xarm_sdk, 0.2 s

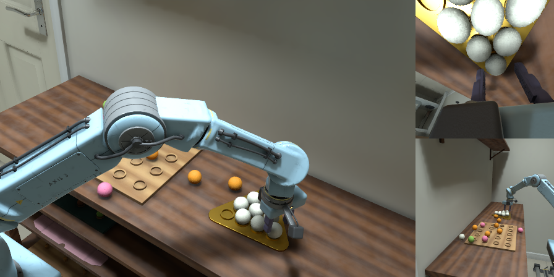R 497 -460 50, 0 0 -100, 89 -46 0, 48. Base. Camera -147 -617 758, 71 38 -59, 52 -85 8
arm.set_servo_cartesian([497.4, -460.2, 49.7, 179.8, 0.1, 62.7])
arm.set_gripper_position(567)
base.move(0.0, 0.0, 0.0)

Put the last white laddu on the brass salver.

arm.set_servo_cartesian([503.6, -443.0, 75.7, 179.3, 0.0, 60.2])
base.move(0.0, 0.1, 0.0)
